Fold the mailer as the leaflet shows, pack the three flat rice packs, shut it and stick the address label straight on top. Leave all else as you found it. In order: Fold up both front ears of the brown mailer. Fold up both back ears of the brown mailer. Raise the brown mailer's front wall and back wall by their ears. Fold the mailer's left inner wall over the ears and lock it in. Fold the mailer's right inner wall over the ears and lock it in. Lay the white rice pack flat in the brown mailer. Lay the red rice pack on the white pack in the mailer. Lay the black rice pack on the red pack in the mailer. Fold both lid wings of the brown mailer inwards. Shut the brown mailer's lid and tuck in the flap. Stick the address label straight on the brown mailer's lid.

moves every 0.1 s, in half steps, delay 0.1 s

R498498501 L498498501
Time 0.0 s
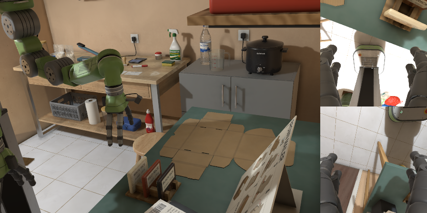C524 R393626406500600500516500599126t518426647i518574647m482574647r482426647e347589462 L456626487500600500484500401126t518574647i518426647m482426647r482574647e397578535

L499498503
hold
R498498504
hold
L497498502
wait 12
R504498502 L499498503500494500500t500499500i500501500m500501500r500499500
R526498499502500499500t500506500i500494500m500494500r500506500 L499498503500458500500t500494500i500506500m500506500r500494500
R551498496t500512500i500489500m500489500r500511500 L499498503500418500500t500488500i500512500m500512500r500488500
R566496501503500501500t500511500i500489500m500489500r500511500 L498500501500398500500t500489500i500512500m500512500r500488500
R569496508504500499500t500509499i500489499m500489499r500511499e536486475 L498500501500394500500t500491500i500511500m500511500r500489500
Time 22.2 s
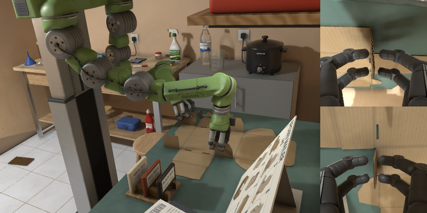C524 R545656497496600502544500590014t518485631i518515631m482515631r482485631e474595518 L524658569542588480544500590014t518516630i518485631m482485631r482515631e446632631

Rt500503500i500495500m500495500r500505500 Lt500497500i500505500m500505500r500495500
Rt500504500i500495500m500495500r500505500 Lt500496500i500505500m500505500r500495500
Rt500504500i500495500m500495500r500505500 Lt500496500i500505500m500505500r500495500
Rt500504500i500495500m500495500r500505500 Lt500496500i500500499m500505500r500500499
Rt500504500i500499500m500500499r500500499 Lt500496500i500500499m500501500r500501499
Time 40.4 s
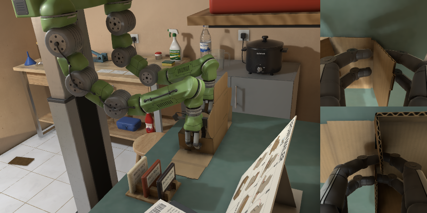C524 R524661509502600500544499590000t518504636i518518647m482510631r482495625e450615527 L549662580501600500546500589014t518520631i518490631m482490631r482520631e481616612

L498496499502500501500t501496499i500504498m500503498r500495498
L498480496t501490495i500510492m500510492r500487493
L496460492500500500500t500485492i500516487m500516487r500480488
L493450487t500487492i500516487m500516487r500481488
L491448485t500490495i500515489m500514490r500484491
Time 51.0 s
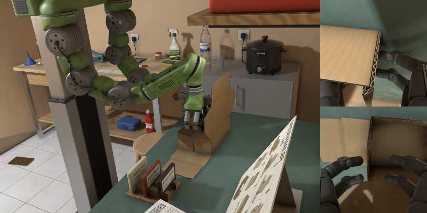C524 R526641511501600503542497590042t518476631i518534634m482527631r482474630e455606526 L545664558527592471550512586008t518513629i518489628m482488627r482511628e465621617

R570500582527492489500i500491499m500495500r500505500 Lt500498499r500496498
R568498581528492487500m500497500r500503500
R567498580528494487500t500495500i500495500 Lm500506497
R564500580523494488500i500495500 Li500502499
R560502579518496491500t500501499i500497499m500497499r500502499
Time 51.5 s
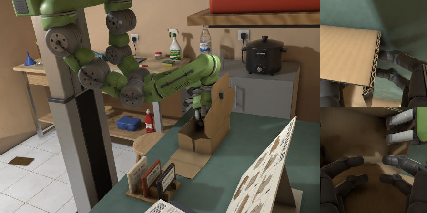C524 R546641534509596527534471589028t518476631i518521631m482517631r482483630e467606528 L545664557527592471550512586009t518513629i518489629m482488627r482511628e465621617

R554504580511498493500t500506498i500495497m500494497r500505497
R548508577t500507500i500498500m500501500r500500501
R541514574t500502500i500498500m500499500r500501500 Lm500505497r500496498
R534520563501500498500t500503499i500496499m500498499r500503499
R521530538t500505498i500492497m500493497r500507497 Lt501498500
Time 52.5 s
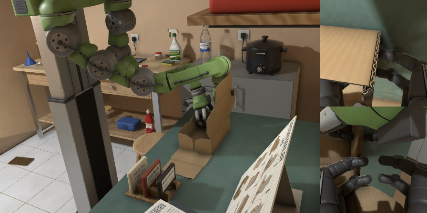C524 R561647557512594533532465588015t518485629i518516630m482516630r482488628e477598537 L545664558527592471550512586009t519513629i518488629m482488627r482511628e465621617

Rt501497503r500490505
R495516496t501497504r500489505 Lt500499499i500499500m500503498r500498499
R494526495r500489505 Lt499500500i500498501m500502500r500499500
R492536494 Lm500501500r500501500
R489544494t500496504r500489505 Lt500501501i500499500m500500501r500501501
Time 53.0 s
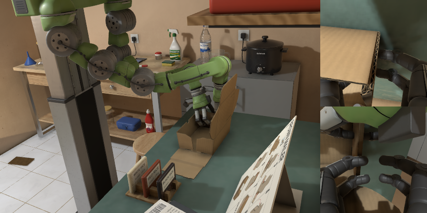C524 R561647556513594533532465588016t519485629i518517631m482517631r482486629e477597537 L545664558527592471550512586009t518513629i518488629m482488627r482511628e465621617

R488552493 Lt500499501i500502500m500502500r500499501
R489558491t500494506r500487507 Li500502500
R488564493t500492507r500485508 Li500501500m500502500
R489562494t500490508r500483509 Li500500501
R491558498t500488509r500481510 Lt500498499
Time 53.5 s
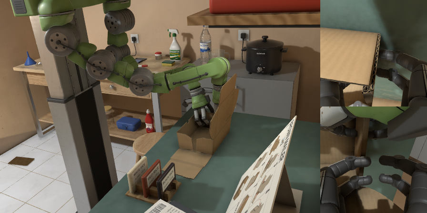C524 R561649555514594531531466589011t519489626i518517631m482517631r482490626e476598536 L544664558527592471550513586009t518514631i518489629m482488628r482512630e465621617

R492544501t500486510r500479510
R495530503t499485510r500478511
R496518505t499484510r500477511
R495512503t499485509r500478509 Li500501499
R494514501 Lt500499500
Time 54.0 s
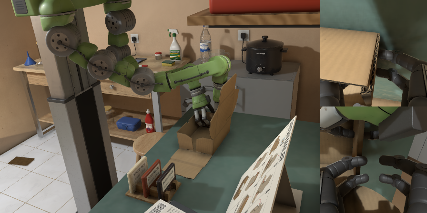C524 R561647556513594531532466589017t518483631i518517631m482517631r482483631e477597537 L545664558527592471550513586009t518513630i518488630m482488628r482511629e465621617

R494518495
Rt500493504r500488503 Lm500502500
Rt500495503r500491502
R492524491t500496503r500492502
R490534490t500497502r500494501
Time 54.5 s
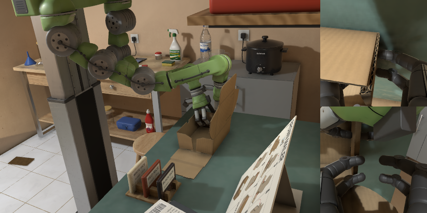C524 R561646557512594532532465588022t518479634i518517631m482517631r482477634e477597537 L545664558527592470550513586008t518513630i518489629m482488629r482511629e465621617

R490542490t500497501r500495501
R489550488t500502498i500497498m500497498r500504497
R489558488t500503498i500494497m500494497r500507496
R489562491t500503499i500492496m500492496r500507497
R488562496t500498503i500495498m500494498r500502502
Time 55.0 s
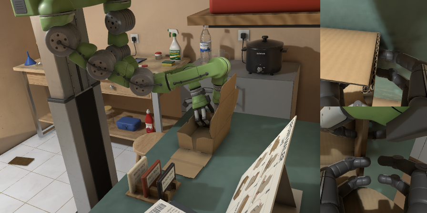C524 R561649555513594531532466588010t518489626i518514629m482515629r482487625e476598537 L545664558527592471550513586008t518513630i518489629m482488629r482512630e465621617

R488556498i500499500m500499500r500496507 Li500499501
Rt500491509i500503502m500502502r500491511
Ri500504502m500503501r500488512 Lt500498499m500500501r500497499
R489540501i500504502m500503502r500487513
R489528504t500489510m500503501 Lm500499501r500497498
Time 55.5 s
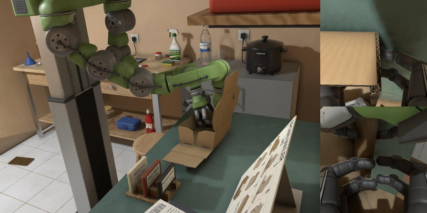C524 R561651555514594532532465588001t518495620i518513629m482512629r482498618e476599536 L545664558527592470550513586009t518513630i518488630m482489629r482513630e465621617

R492514507i500502501m500503501r500486512
R494502508t500489509
R495496509i500502501r500489509 Lm500500499
R495498506 Li500501500
hold
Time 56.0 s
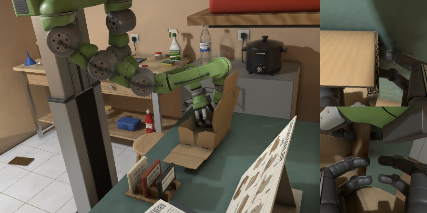C524 R561648556512594533532465588013t518487627i518515630m482515630r482489627e476598537 L545665558527592471550513586008t518512630i518488630m482488630r482512629e465621617

Rm500501500 Lm500500501
hold
R493502499 Lt500498499i500502499m500503499r500495498
R489480494506500499500t500497502i500502500m500502500r500495502 Lt500495497i500507496m500508496r500491496
R479462485t500496502i500503500m500503501r500494502 Lt500492495i500512493m500512493r500487493
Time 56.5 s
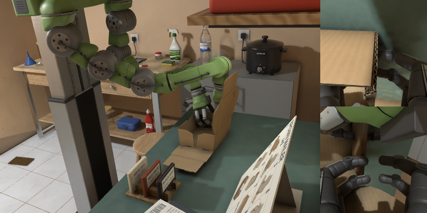C524 R561647556512594533532465588016t518484629i518516631m482516630r482486629e476598537 L545665558527592470550513586007t518511630i518488630m482488630r482511629e464621618

R456460465503502500500t500496501i500504500m500504501r500495501 Lt500492495i500512493m500512493r500488493
R431476449499504502500
R413490440496506502500m500502500
R409496437493508502500 Li500511494
R409498437493508505500 Lr500488492
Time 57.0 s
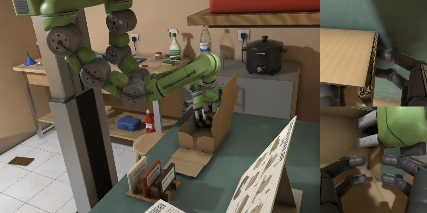C524 R546641546514593533535464587024t518480631i518520631m482520631r482480630e467607533 L545665558527592471550513586005t518510629i518489629m482489630r482510628e464621618

R412500437493508505500 L500498503501500498500
R416502432493506505500 L503498513509500495500
R420506427493504505500 L505496519515500491500
R430510421495504503500 L506496525512500494500
R439516413496502505500 L506498528505498497500
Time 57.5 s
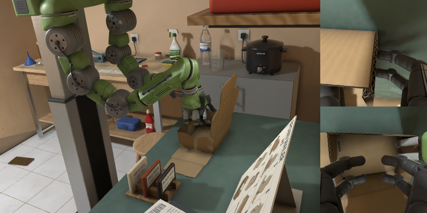C524 R527641530514595527540470586024t518480631i518520631m482520631r482480630e451615528 L546664560530592476551506586005t518510629i518489629m482489629r482510628e464621617

R447520406496500505500 L509500530501496498500t500493495m500511495r500487492
R450522406 L509500530501494498500
R452522407496500502500 L509500530500494500500
R455526410 L508500532500494500500
R459536418 L509500530500494500500
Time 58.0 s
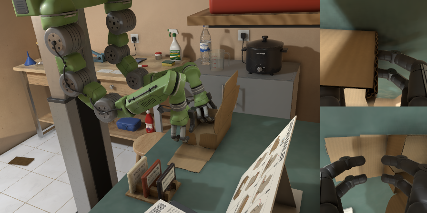C524 R513647504512596525542473587024t518480631i518520631m482520631r482480630e442616521 L549664568532593479547503588005t518510629i518490629m482489629r482510628e463621619

R466550434496500502500 L506500528
R479566462 L506504525501496498500
R493568487 L505506519t500493494i500510495m500510496r500487491
R499544502
R500514503
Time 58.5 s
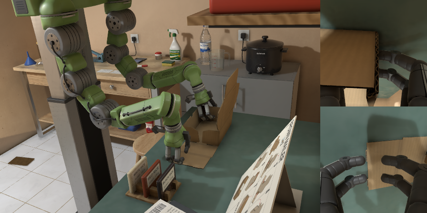C524 R507660493511597523542474587024t518480631i518520631m482520631r482480630e438621518 L550665574533592481545503589005t518510629i518489629m482489629r482510628e462621621

L497504503
R499498502
R499488507
R504456524497502500500
R513426544493504502500 Lt501492494m500509496r500487490
R526420560489504501500
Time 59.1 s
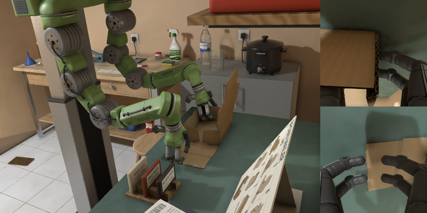C524 R508659494511597522542475587024t518480631i518520631m482520631r482480630e438621519 L551665574533592481544502590005t518510628i518489629m482489630r482510628e462621621

R540434568484502500500
R556458571480502499500
R566476574477502497500
R572484576477502494500
R569494574478502492500
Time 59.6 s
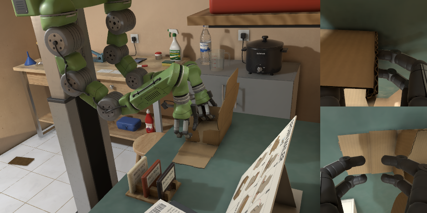C524 R519645511512599507545489589024t518480631i518520631m482520631r482480630e445616526 L551665574533592481544503590005t519510628i518489629m482489629r482510628e462621621

R555518560479500491500
R539544541483500489500
R519564521490500490500 Li500510496m500509497r500486489
R505572507495500491500
R496572499498500493500
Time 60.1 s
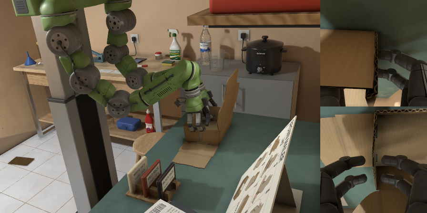C524 R532650523518598491545500589024t518480631i518520631m482521631r482480630e450619535 L551665574533592481545503589005t519510628i518489629m482489629r482510628e462621621

R494558498499500494500
R497532497
R498510499
Re492484501
Re492484501 Lm500508498
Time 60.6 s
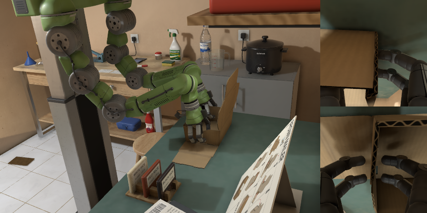C524 R532663523522597489545500589024t518480631i518520631m482521631r482480630e445623535 L551665574533592481544503590005t519510628i518489629m482489630r482509628e462621621

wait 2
R497500500t500505500i500496500m500496500r500504500 Lt499493494i500508497m500507498r501487490
Rt500506500i500495500m500495500r500505500 Li500507498r501489491
Ri500495500m500495500r500505500 Lt500494495i500506498m500506498r500489492
Rt500503500i500495500m500495500r500505500 Lt501495496i500505499m500505499r500490493
Rt500502500i500495500m500495500r500505500
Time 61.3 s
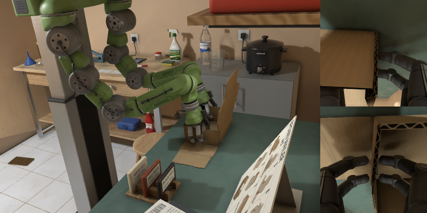C524 R532663523522597489545500589014t518485631i518516631m482516631r482484631e444623535 L551665574533592481544503590005t518510628i518489629m482488630r482509628e462621621

Rt500503500i500495500m500495500r500505500 Li500506499r500491494
Rt500503500i500495500m500495500r500505500
Rt500504500i500495500m500495500r500505500
Rt500504500i500495500m500495500r500505500 Lt500496497
Rt500504500i500495500m500495500r500505500
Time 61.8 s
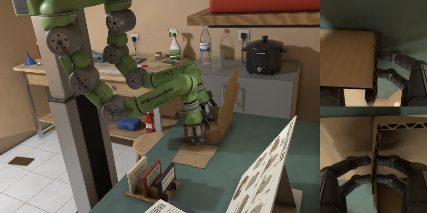C524 R532663523522597489545500589003t518490631i518509631m482509631r482491631e444623535 L551665574533592481544503590005t519510628i518489630m482488630r482509628e462621621

Rt500500499i500498499m500499499r500501499
Rt500501498i500496497m500496497r500504497
Rt500504497i500493495m500492495r500508495
Rt500506496i500492494m500490494r500510494
Rr500509495
Ri500493496
hold
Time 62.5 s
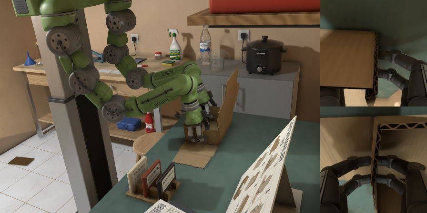C524 R532663523522597489545500589000t518491630i518506630m482508630r482493630e444623535 L551665574533592481544503590005t519510628i518489630m482488630r482509628e462621621

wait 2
R498500499502500507500
R500502500506500512500
R500502500507500516500
R499504502509500518500
R499506502509500518500
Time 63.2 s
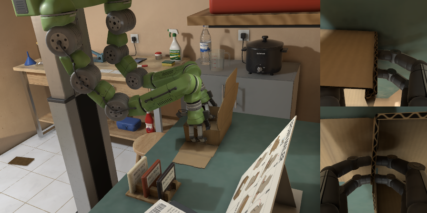C524 R532664524514599493545500589000t518491630i518506630m482508630r482493630e448621534 L551665574533592481544503590005t519510628i518489630m482488630r482509628e462621621

R497506500507500516500
R497508500507500516500 L497506500
R497508500507500516500
L497508500i501506498r501492495
L497510500
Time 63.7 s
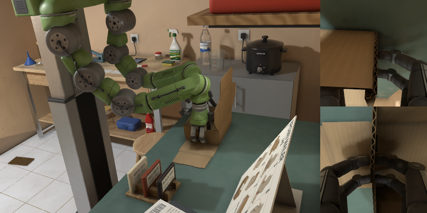C524 R532664524501600499544500590000t518491630i518506630m482507629r482493630e455617533 L551665574533592481544503590005t519510628i518489630m482488630r482509628e462621621

L497512500
L497514500
Ri500492494m500492496
Li501506498m501506498r501492495
Lt499497498i501506498m501506498r501492495
Li501506498m501506498r501492495
Rt500506496i500489493m500489494r500512493 Lt500498499i501504499m501504499r501495497
Rt500510493i500484488m500484490r500517489 L497510500t500499500i500501500m500501500r500498500
Rm500483490 L497508500t500501500i500499500m500499500r500500501
L497506500t500502500i500499500m500499500r500501500
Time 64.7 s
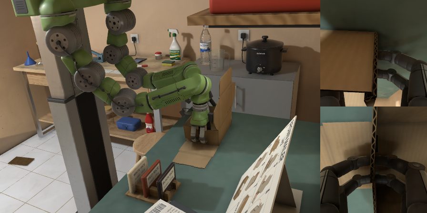C524 R532665524501600500544500590000t518492630i518506630m482508629r482493630e456616532 L551665574533592481544503590006t518509627i518488630m482487630r482509627e462621621

L497502500t500503500i500498500m500498500r500502500
Lt501503500i500498500m500498500r500503500
L498496499t501507501i500493500m500493500r500508501
L498494499t500508502i500491500m500491500r500509502
Lt500507502i500491500m500492500r500508502
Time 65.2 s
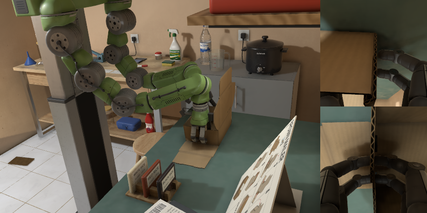C524 R532665524501600500544500590000t518492630i518506630m482508629r482493630e456616532 L551666574533592481544503590017t519515628i518482630m482482630r482514628e462621621

Lt500505502i500493500m500497500r500506502
hold
Lt500501501m500501500r500502501
Li500502500r500501501
Li500504500
Lm500502500
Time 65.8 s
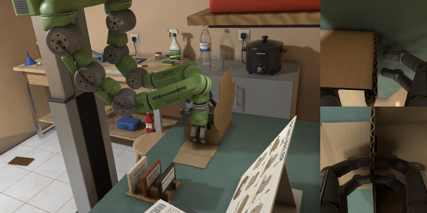C524 R532664524501600500545500590000t518492630i518506630m482508629r482493630e456616532 L551665574533592481544503590032t519522630i518474630m482477631r482522630e462621621

L497498497i500503500
R497504497 Li500503500m500501500
hold
Li500503500
hold
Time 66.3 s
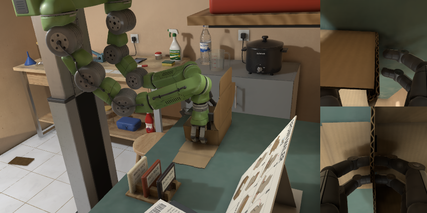C524 R532664524501600500545500590000t518492630i518506630m482508629r482493630e456616532 L551665574533592481544503590029t519522630i518477631m482478631r482522631e462621621

hold
hold
Rt500510493i500482486m500482489r500518487 L498498499496502502500t500496500i500501499m500505500r500495500
Rt500511493r500519487 L498496499492504504500
L498496499489506504500t500496500m500505500r500495500
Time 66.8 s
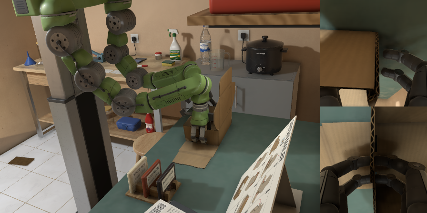C524 R532664524501600500545500590000t518492630i518506630m482508629r482493630e456616532 L550665574532592480545504589027t519521630i518478631m482479631r482521631e462621621

L498496499490506502500t500497500m500500499r500495500
L498496499490506502500m500499499r500495500
L498496499490506502500t500497500r500495500
Lt500497500r500495500
Lt500497500r500495500
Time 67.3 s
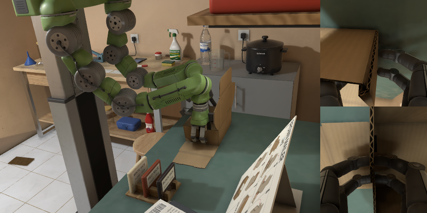C524 R532664524501600500545500590000t518492630i518506630m482508629r482493630e456616532 L550664573529591470549513586021t519516631i518479630m482481630r482514631e463621621

Lt500497500i500500501r500500499
Lt500497500i500501500r500501499
Li500501500
Lt500502500r500499500
Lt500498497i500509496m500508497r500492496
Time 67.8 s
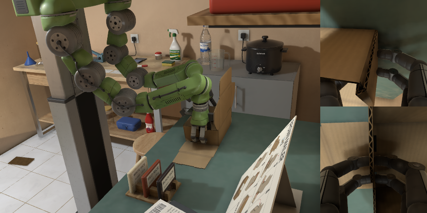C524 R532664524501600500545500589000t518492630i518506630m482508629r482493630e456616532 L550664573528591469549514586018t519512631i518478631m482480630r482513630e463621622

R496504499 L497498500t500492494i500516492m500515492r500485491
R490502502 L492496504t500488492i500521488m500520489r500481487
R484498507 L485494506t500491495i500515492m500515492r500483490
R480498509 L481494508t499493496
R478498511 L479494506
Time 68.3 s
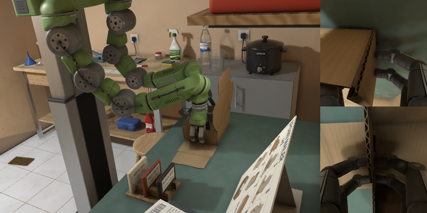C524 R530664525501600500545500590000t518492630i518506630m482507629r482493630e455617533 L549664574528591470549513586006t519508627i518486627m482486628r482508628e461622622

R480498509 L479496506m500514492
R481500511 L481498508
R482504509 L482502506i500512493
R484506507 L485502506
L489502504
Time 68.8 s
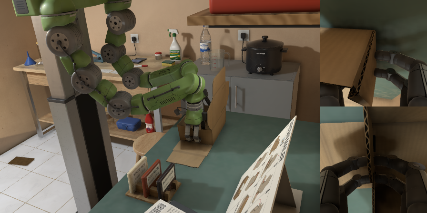C524 R526664527501600500545500589000t518492630i518506630m482507630r482493630e451619534 L544664576529591470549513586006t518508628i518486628m482486628r482508629e457622624

R495504503
Lt501494495r500484489
hold
Rt500508495i500485489m500486493r500515490 Lt501494496m500513492r500485490
Rt500503499i500495497m500495498r500506497 Lt500495497i500511494m500512493r500486491
R497502500t500499500i500501500m500500501r500500501 Lt500496497i500510495r500487491
Rt500499500m500501500r500499500 Li500509495m500511493
R497500500t500498500i500502500m500502500r500498500 Lm500511494r500488492
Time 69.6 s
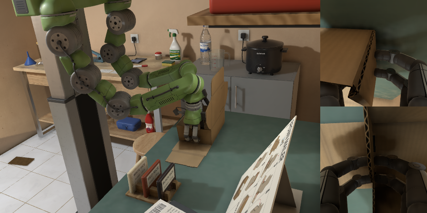C524 R525664527501600500545500589000t518491630i518507630m482508630r482492630e450620534 L544664577528591470549513586006t519508627i518486628m482486628r482508629e456622624

Rt500497500i500502500m500503500r500497500 Lt500496498m500510494
R497492500t500494500i500507500m500506500r500493500
R497462500t500489500i500513500m500511500r500488500 Lt500497498i500508496
R498430499i500512500m500511500r500489500
R501412498503500497500 Li500507497
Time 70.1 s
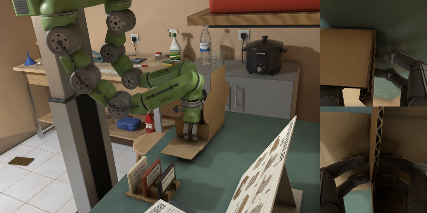C524 R525660527500600500545500590018t518482630i518516630m482516630r482483630e450619534 L544664577528591470549513586005t519508628i518487627m482487628r482508629e456622624

R504414498507498495500 Lm500509495
R512426502513494490500
R518442507518492487500
R513466506514494489500 Li500506497
hold
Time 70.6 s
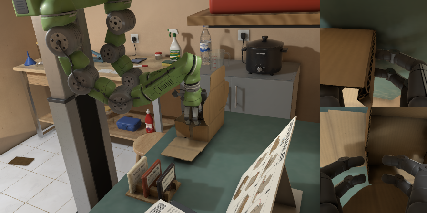C524 R528642528508599509541488591027t518478630i518521630m482522630r482478630e454613532 L544664577528591470549513586005t519508628i518487627m482487628r482508629e456622624

Re496482499
Re497482500
Re497482500
Re497482500
hold
Lm500509496
R511498522504498498500t500505500i500496500m500496500r500505500 Li500505498m500508497r500489493
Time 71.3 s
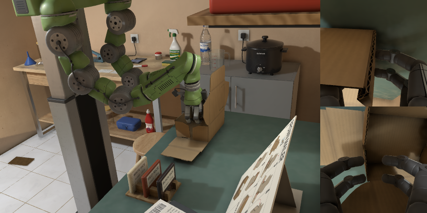C524 R529641528509599511540487591027t518478630i518521630m482522630r482478630e454613531 L544664577528591470549513586005t519508628i518487627m482487628r482508629e456622624

R533496555512496494500e521494512 Lt500498499i500504498m500507497r500490493
R551494583518496491500t500502500i500499500m500499500r500501500e527488517 Li500504499m500506497
R560496592520496488500t500502499i500497499m500497499r500503498 Lr500491493
R558496593520496488500t500500501i500499500m500498500r500501500 Li500504499r500491494
R557494592518496487500t500500499i500497499m500497499r500503499 Li500504498
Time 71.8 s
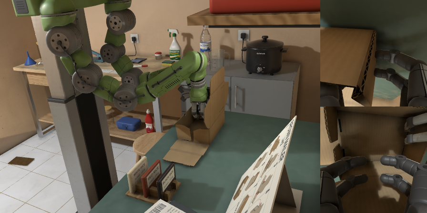C524 R538641543513597521537476590020t518482630i518519630m482519630r482482630e459611534 L544664577528591470549513586006t519508628i518486628m482486628r482508629e456622624

R554498590514496489500t500503498i500493497m500493497r500507497 Lt500499499r500492494
R549504586511496493500t500501500i500499500m500499500r500501500
R546506583t500503499i500496499m500496499r500504499
R544508582503500497500t500499502i500503503m500503503r500496503 Lm500506497
R536516570i500503502m500503502r500497502 Li500503499
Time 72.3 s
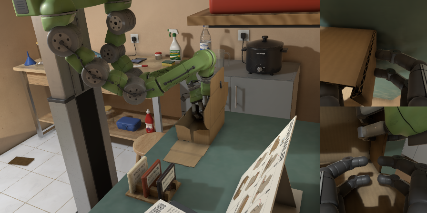C524 R552641565518593532532464588014t518484629i518514629m482514629r482486629e467607541 L544664577528591470549513586007t519509628i518486628m482486628r482508629e456622624

R524528550
R511532524
R499528502 Lt500499500
R493520492
Rt500497502 Li500503498
